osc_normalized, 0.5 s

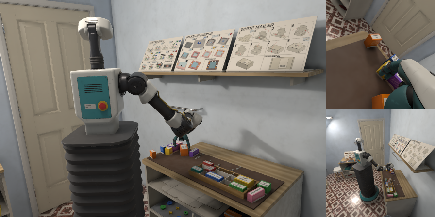R 411 -395 100, 0 0 -100, 42 91 0, 88, tips 15 -4 124, 24 98 125, 6 98 125, -10 40 66, -21 39 59. Base. Camera -1111 -378 699, 98 6 -21, 5 -100 -6

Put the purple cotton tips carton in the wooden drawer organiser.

[0.395, 0.212, -0.009, -0.006, -0.002, -0.276, -0.50, 0.001, 0.054, 0.001, -0.001, -0.058, 0.000, -0.001, -0.054, 0.000, 0.000, 0.000, 0.000, 0.000, 0.000, 0.000, 0.000, 0.000, 0.000]
